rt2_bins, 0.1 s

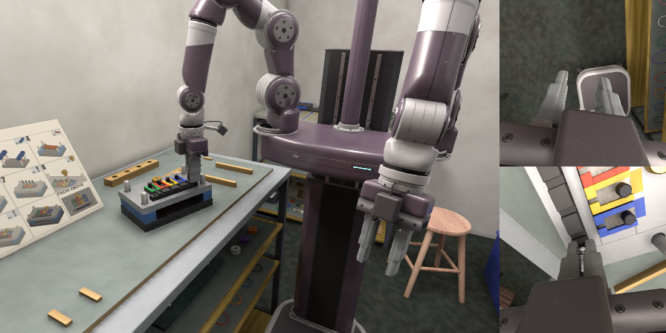R 222 -370 111, -1 -1 -100, -47 -88 1, 8. L 423 135 149, 21 -6 -98, -32 -95 -1, 36. Base. Camera 880 113 462, -84 -39 -36, -43 90 3

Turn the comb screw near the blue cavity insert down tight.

0 128 128 128 127 129 83 254 128 128 128 128 128 128 156 128 128 128
